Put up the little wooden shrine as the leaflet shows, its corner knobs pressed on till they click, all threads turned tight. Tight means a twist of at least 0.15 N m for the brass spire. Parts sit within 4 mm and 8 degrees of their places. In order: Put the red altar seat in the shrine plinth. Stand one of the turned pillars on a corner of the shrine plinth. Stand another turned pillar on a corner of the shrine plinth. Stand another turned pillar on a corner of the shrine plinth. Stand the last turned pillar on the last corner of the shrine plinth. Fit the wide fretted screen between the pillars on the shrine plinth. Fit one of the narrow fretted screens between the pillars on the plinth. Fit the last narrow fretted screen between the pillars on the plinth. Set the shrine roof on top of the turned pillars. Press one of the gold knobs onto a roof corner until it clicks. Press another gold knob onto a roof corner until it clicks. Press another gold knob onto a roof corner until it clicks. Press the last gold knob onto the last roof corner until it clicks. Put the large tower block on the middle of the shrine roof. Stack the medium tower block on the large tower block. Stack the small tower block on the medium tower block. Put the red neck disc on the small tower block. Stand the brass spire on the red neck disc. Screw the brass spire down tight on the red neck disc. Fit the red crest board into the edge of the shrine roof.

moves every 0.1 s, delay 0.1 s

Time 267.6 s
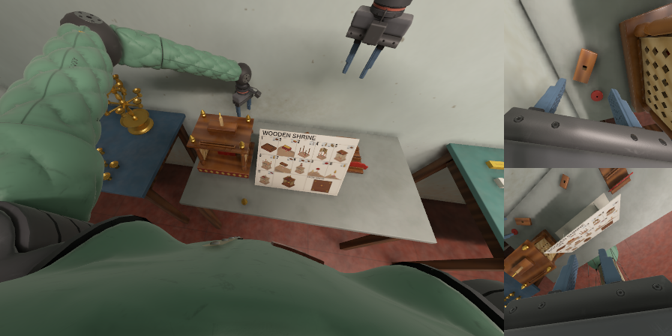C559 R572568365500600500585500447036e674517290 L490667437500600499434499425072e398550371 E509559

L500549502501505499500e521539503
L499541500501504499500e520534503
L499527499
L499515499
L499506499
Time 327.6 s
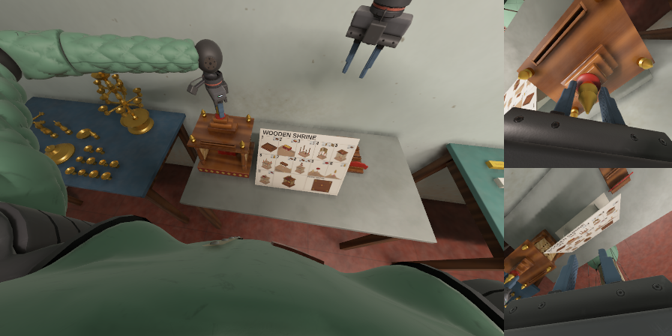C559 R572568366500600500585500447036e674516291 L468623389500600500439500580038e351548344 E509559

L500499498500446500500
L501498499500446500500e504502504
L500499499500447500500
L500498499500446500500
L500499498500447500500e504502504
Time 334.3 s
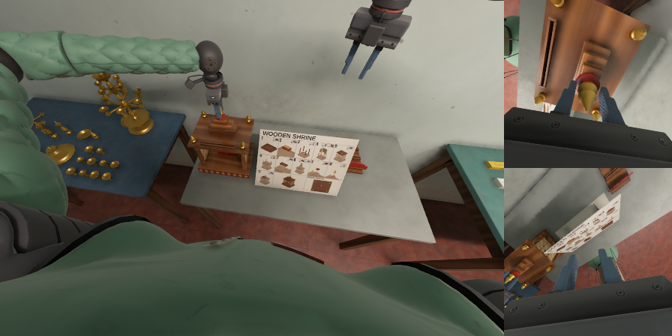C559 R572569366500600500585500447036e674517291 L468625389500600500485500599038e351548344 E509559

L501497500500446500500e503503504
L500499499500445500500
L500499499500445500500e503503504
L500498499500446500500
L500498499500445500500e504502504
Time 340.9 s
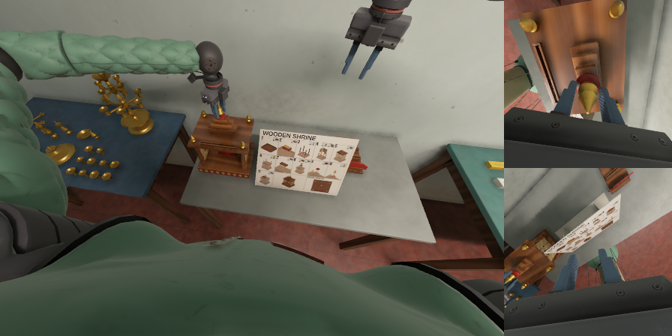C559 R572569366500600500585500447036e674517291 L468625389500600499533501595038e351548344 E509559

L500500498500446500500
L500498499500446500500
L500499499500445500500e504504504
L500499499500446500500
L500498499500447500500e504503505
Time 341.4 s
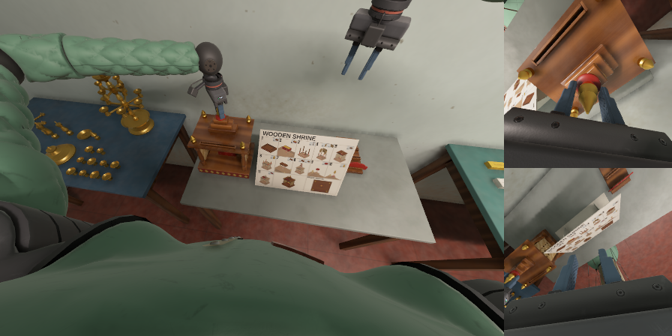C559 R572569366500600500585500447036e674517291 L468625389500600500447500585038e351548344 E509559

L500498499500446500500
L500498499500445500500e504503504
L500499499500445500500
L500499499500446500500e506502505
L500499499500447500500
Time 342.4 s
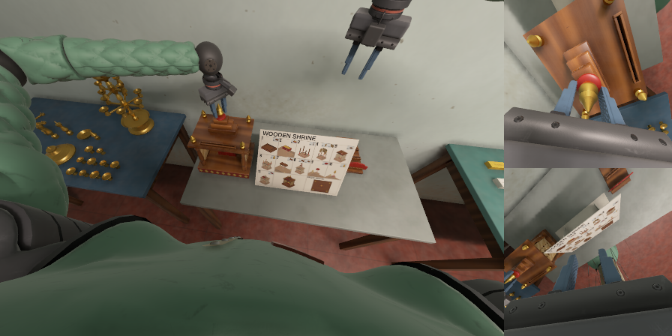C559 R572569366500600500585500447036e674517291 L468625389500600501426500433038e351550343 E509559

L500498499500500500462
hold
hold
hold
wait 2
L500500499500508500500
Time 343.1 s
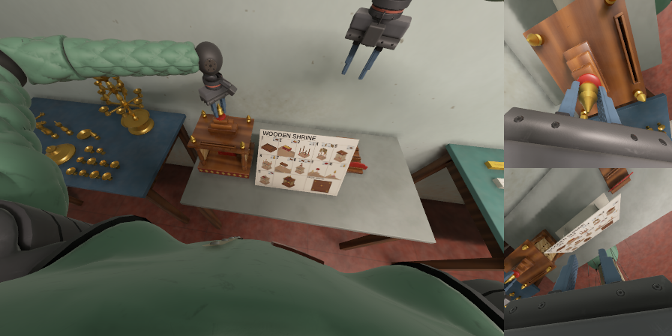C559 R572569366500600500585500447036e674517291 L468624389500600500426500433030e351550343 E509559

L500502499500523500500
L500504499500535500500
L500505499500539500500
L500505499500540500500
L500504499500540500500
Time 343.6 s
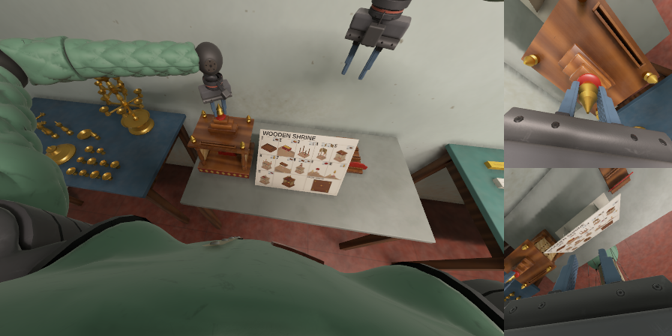C559 R572569366500600500585500447036e674517292 L468625390500600500403500476030e351551344 E509559

L500503499500540500500
L500504498500539500500
L500504498500540500500
L500503498500539500500
L500503499500539500500
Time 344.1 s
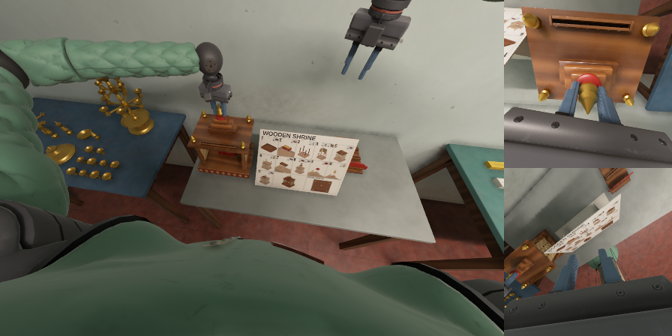C559 R572569366500600500585500447036e674517292 L468625390500600500411500545030e351552344 E509559

L500504499500540500500
L500504498500540500500
L500504498500540500500
L500504499500540500500
L500504499500539500500
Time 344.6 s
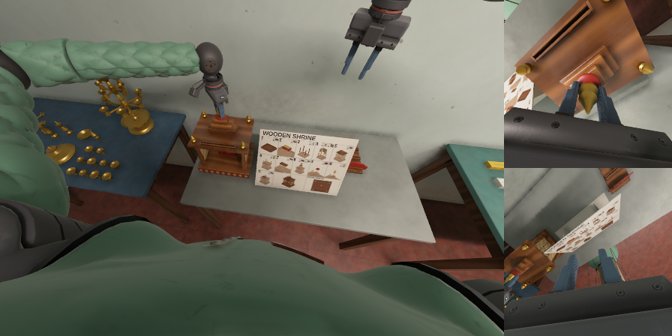C559 R572569366500600500585500447036e674517292 L468625390500600500462500593030e351552344 E509559

L500504498500536500500
L500504499500534500500
L500504499500532500500
L500504499500532500500
L500504499500532500500
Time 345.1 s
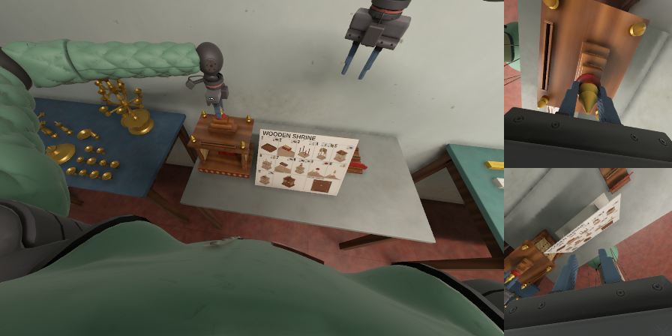C559 R572569366500600500585500447036e674517292 L468625390500600500518500598030e351553344 E509559

L500503499500532500500
L500503499500532500500
L500503499500532500500
L500503499500532500500
L500504499500531500500
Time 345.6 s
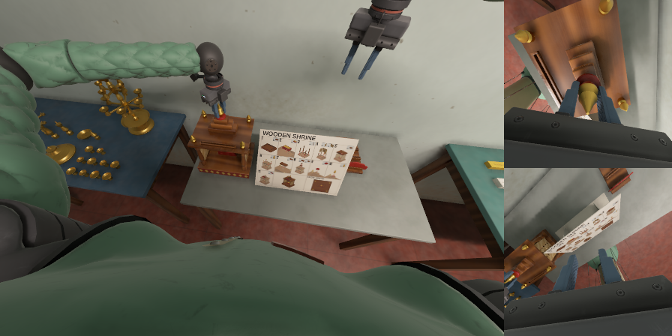C559 R572569366500600500585500447036e674517292 L468625390499600500572501569030e351553344 E509559

L500503499500532499500
L500503499500532499500
L499503499500532500500
L500504499500532500500
L500504499500532500500
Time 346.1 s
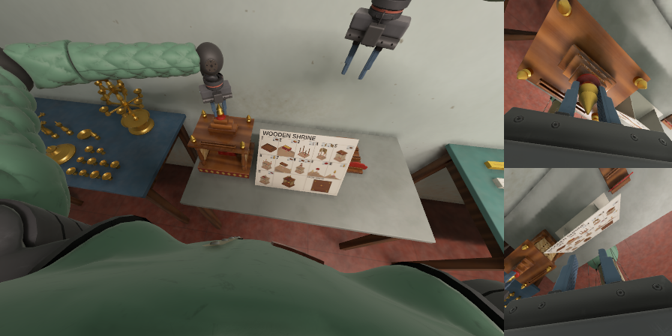C559 R572569366500600500585500447036e674517292 L468625390499600500597501526030e351554344 E509559

L500504499500531500500
L500503499500525500500
L500499499500492500500
hold
hold
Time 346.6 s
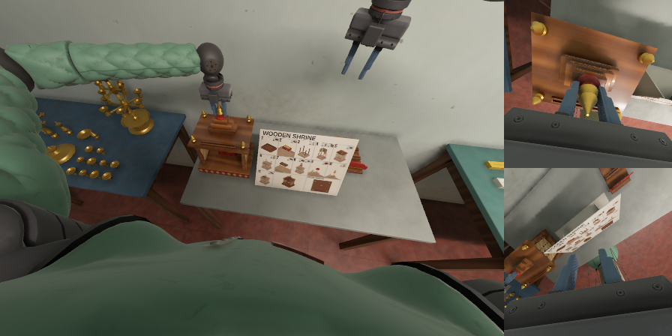C559 R572569366500600500585500447036e674517291 L468625390499600499600501498030e351554344 E509559

hold
hold
L500499498500501500500
L500501499500504500500
L500503499500507500500
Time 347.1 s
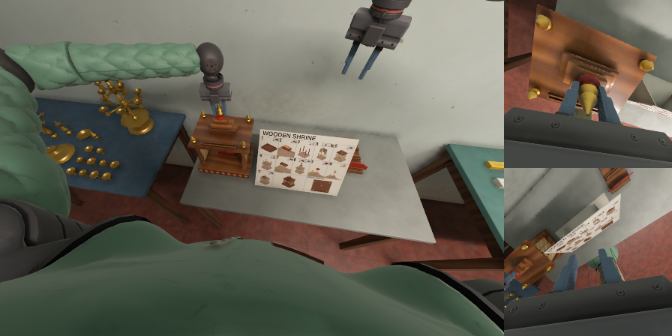C559 R572569366500600500585500447036e674517291 L468625389499600499600501499030e351554343 E509559

L500505499500509500500
L500505499500509500500
L500504499
hold
hold
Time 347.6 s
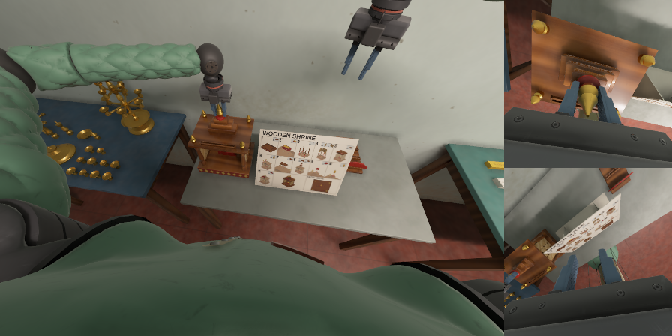C559 R572569366500600500585500447036e674517292 L468626390499600500599501488030e351555344 E509559

hold
L500503499500503500500
L500503499500506500500
L500503499500509500500
L500503499500511500500
L500503498500510500500
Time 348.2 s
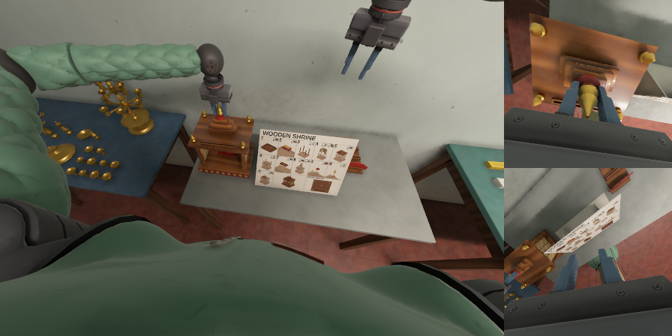C559 R572569366500600500585500447036e674517292 L468626390499600500598501480030e351555343 E509559

L500500500500500501500
hold
hold
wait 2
L500499499500502500500
L500501499500507500500
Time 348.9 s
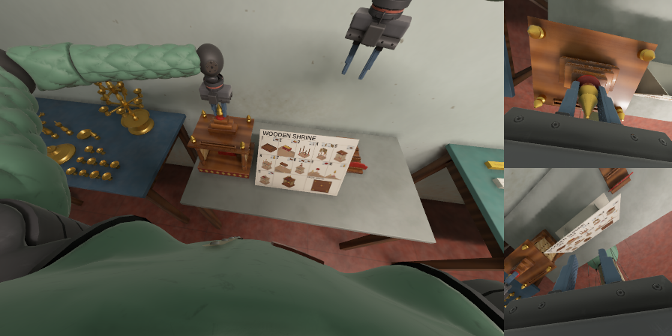C559 R572569366500600500585500447036e674517291 L468626390499600500598501480030e351555343 E509559

L500504499500513500500
L500505499500516500500
L499505499500514500500
L499504499
L499504499499503501500
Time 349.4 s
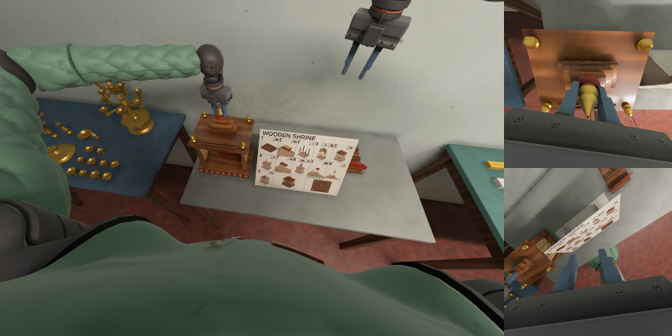C559 R572569366500600500585500447036e674517292 L468626390500600500592500462030e351555344 E509559

L500504499
hold
hold
L499504498500502500500
L499504498500506500500
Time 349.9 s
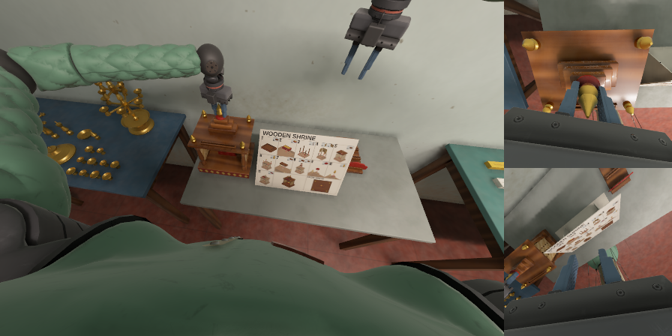C559 R572569366500600500585500447036e674517292 L468626390499600500591500459030e351555344 E509559

L499504499500509501500
L500503499499510501500
L499503499499509501500
L499504498
L499504498500503500500
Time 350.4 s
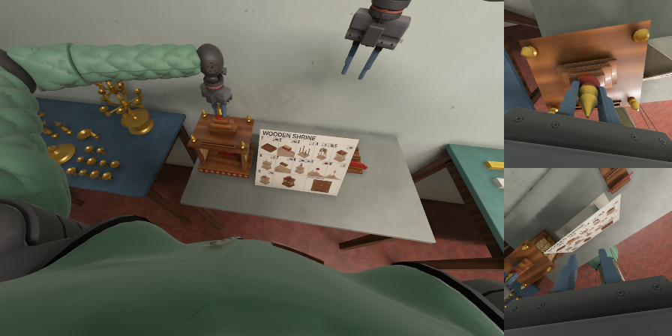C559 R572569366500600500585500447036e674517292 L468626390499600500586501448030e351555344 E509559

hold
hold
hold
L500504499499502501500
L500504499499506501500
L499504499500509501500
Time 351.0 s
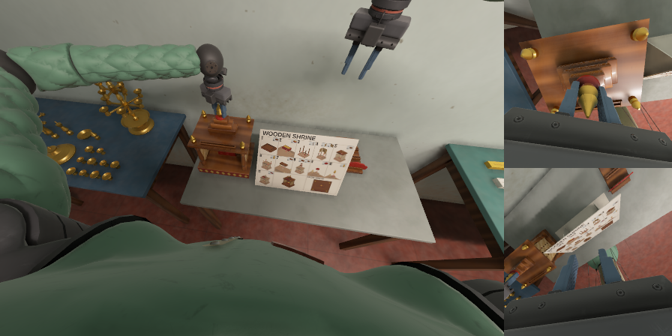C559 R572569366500600500585500447036e674517292 L468626390499600500584501446030e351555344 E509559

L499503498500510500500
L499504498500509500500
L499504498500506501500
hold
hold
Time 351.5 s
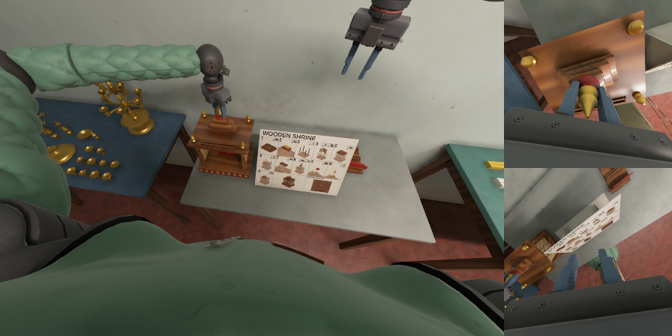C559 R572569366500600500585500447036e674517292 L468626390500600500577500437030e351555344 E509559

hold
L499499499500500500500
hold
L500499499500500501500
hold
hold
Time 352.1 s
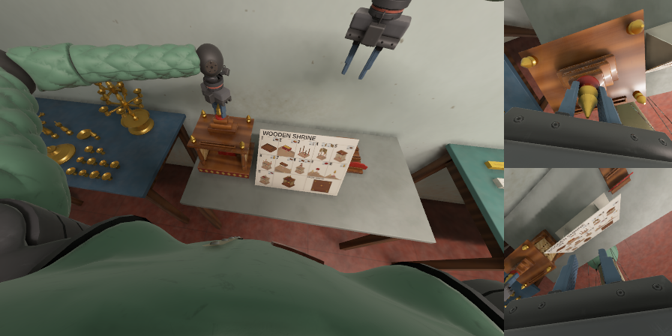C559 R572569366500600500585500447036e674517291 L468626390499600500577501437030e351555343 E509559

hold
L499498498500500500515
hold
hold
hold
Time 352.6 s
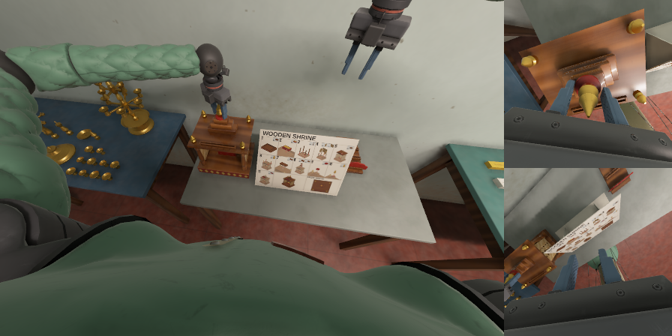C559 R572569366500600500585500447036e674517291 L468626389499600500578500437045e351555343 E509559

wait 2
L500498499500486501500
L500496499500471501497
L500495499500464500500
L500495498500464500500e503501503
L500496498500465500500e505501504
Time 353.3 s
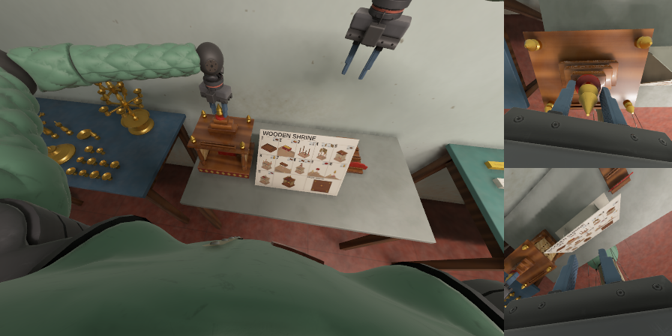C559 R572569366500600500585500447036e674517291 L468625389499600500594501466042e351556343 E509559

L500496499500466500460e505502504
L500497499500479500460
L500498499500492500490
L500498499500499500490
L500498498500500500490
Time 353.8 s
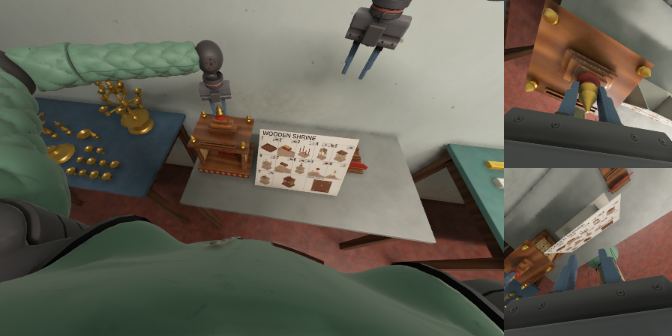C559 R572569366500600500585500447036e674517291 L468624389499600499599501510030e351556343 E509559

hold
hold
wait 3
L500499499501502500500
L500501499501505500500
L500502499500508500500
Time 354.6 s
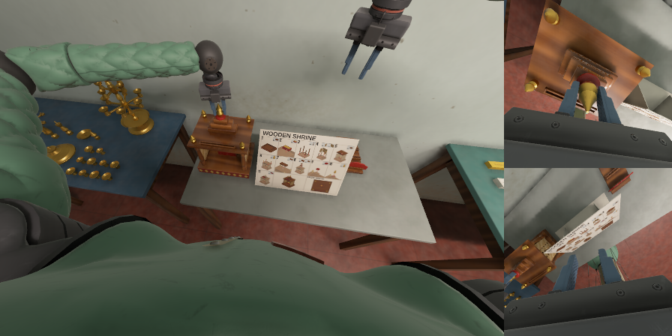C559 R572569366500600500585500447036e674517291 L468624389499600500600501509030e350556343 E509559

L500503499500509500500
L500503499500509500500
L500503499500510500500
L500503499500508500500
hold
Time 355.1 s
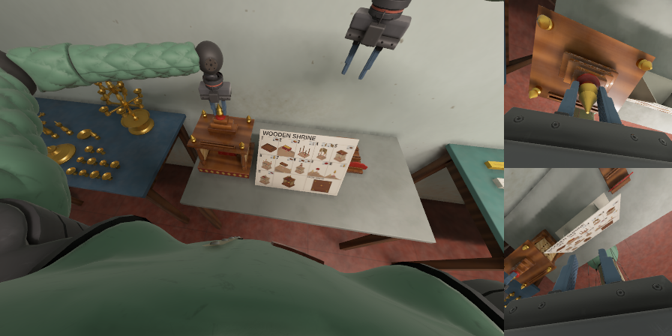C559 R572569366500600500585500447036e674517292 L468624390499600500600501494031e351556343 E509559

hold
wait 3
L500499499500500500500
L500499498500500500514
hold
hold
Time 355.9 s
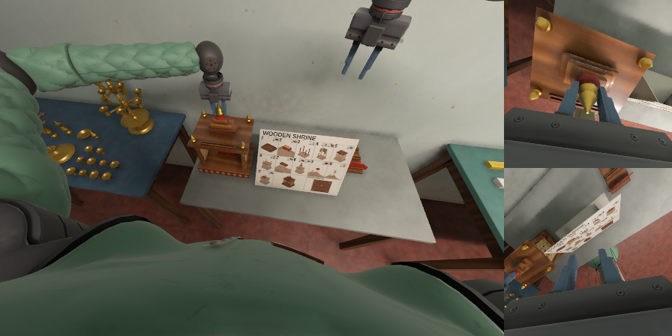C559 R572569366500600500585500447036e674517291 L468624389499600500600501494045e351556343 E509559

L500498499500500500500
hold
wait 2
R507503499500498500500 L500491499
R515509499500495500500 L500482498
R528518499500489500500 L500468498
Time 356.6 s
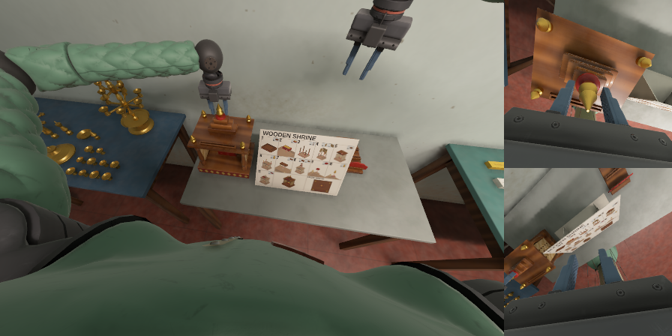C559 R575570366500600500587500450036e676519289 L468621389499600500600501494045e351555343 E509559

R539525499500483500500 L500457498
R547532500500478500500e517524477 L493452497e498482499
R548534500500474500500 L485455494e491483492
R546536500501471500500 L470461490e482487482
R542537500501470500497 L459469488e474492473
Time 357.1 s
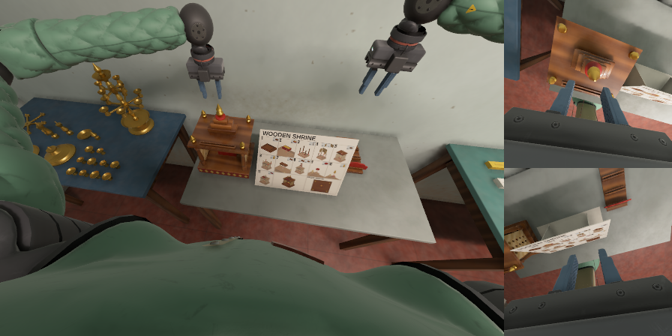C559 R594586367500600500599500483036e683528278 L463602388499600500600501494045e346548340 E509559

R540540501500469500500 L450474486e470493466
R538541501500469499500 L448478486e471496464
R537542502501469499500 L447481486e472498462
R535544501501469500500 L448484486e472501460
R533547501500470500500 L448486485e475499459
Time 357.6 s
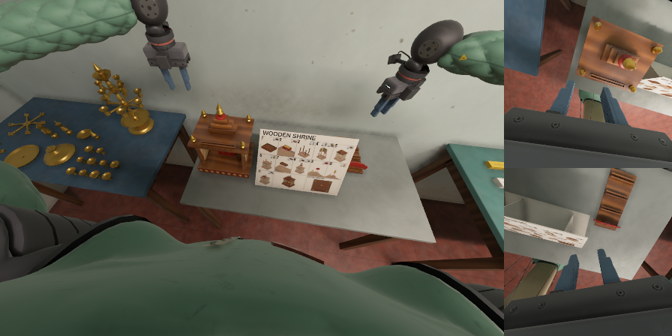C559 R618610368500600500590500544033e690541264 L435589381500600500600500494045e327544315 E509559

R531549500500471500497 L448488484
R528551500500472500500 L447489484
R524550500501473500500e499515504 L447490485
R521552500501475499500e498512507 L446493485
R519554500501477499500 L445495485
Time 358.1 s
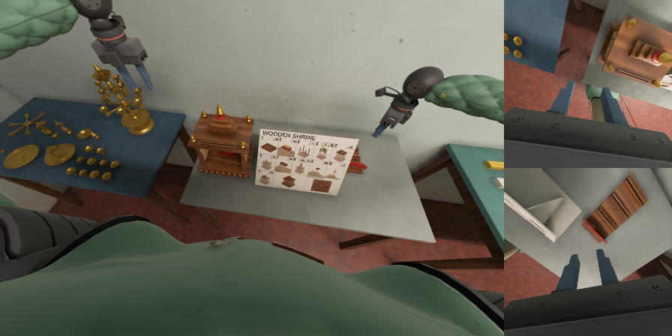C559 R632638369500600500558500582030e691549262 L407584374500600500600500494045e314545289 E509559

R515554500500478500500 L446497485
R512555499500480500500 L447499485
R510556500500482500500e494517517 L448504485
R508557499501484500500e493518518 L449509484
R505551499501486500500e492516520 L457514487
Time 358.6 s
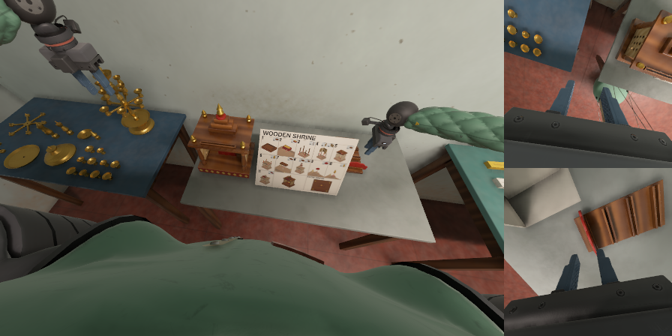C559 R638664369500600499528501596030e690556266 L382585368500600499600500494045e308547268 E509559

R503542499500489500500 L468518490
R502529500500494500500 L482517494
R500519499 L492513496
R501508499 L499505498501500500500
hold
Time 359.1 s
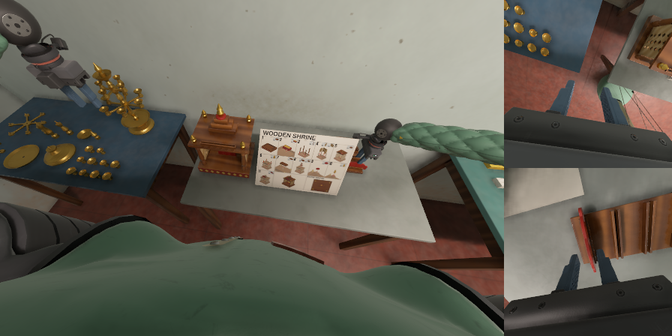C559 R639682369500600499516501599030e688563272 L369593364500600500600500494045e307549254 E509559

L501498498
hold
hold
hold
R501499499
R503500498 L502498500
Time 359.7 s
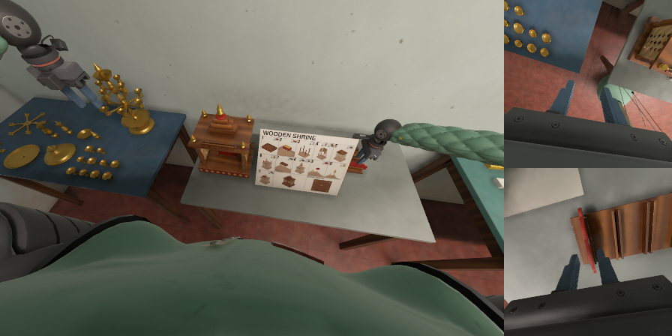C559 R639682370500600500516500599030e688563272 L369593364500600500600500494045e307549254 E509559

hold
hold
hold
R500504500
R500511500
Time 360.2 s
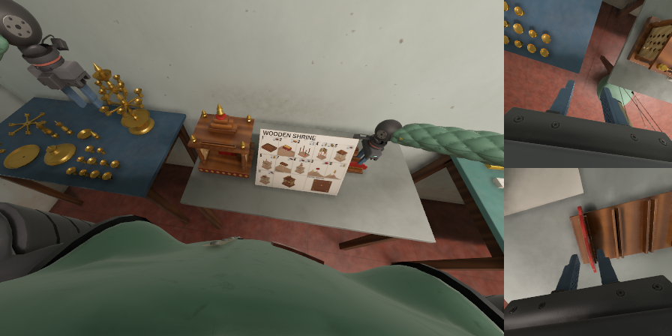C559 R640682369500600500516500599030e688563271 L370593364500600500600500494045e307549254 E509559

R500519500
R500523500501500500500
R499520500
R500513499
R501504499
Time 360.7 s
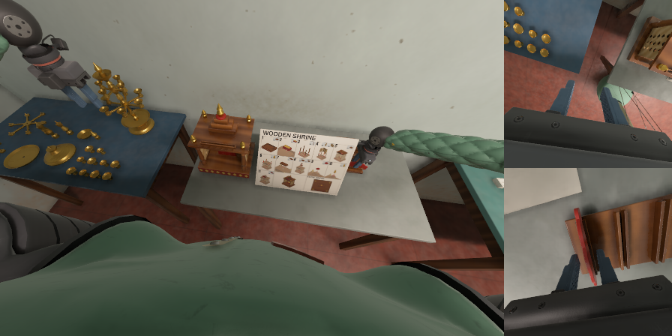C559 R639692370500600500516500599030e686567274 L370593364500600500600500494045e307549254 E509559

hold
hold
R500499499500500500470
hold
hold
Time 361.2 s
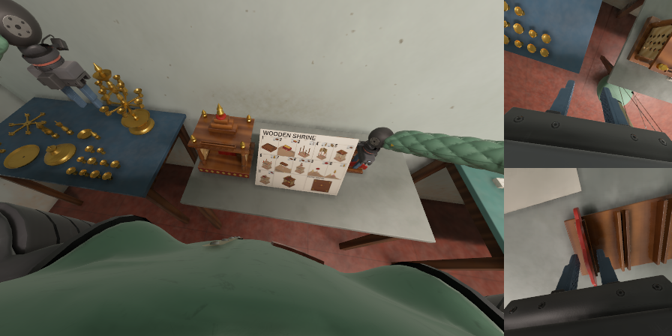C559 R639693370500600500516500599030e686568275 L370593364500600500600500494045e307549254 E509559

hold
hold
hold
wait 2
R501491499
R501481499
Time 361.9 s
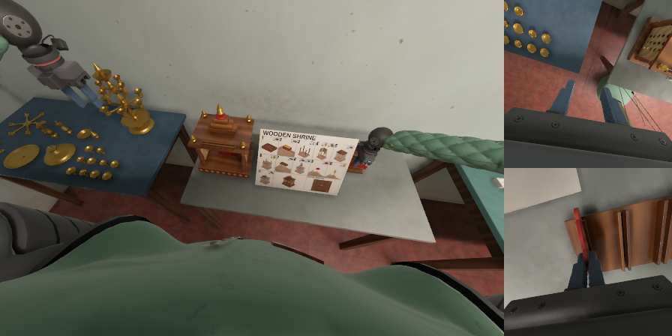C559 R639693370500600500516500599005e686567275 L370593364500600500600500494045e307549254 E509559

R501465499e503486497
R501452499e505480493
R500443499
R500442498
R500441499
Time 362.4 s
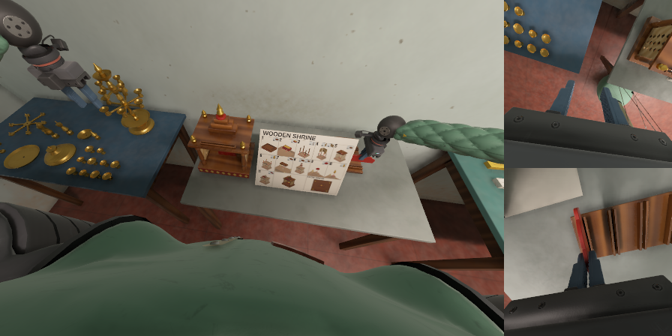C559 R639672370500600501516499599005e690558267 L370593364500600500600500494045e307549254 E509559

R501439499
R501441499e503481493
R501440499
R500441500
R500443499
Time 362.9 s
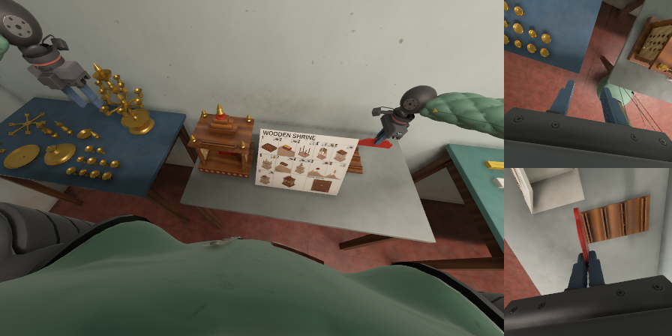C559 R639643370500600501516499599005e692550261 L370593365500600500600500494045e307549255 E509559

R499449499
R493459498e499489503
R478466498e496488513
R461474499e493490523
R449481498e492492528
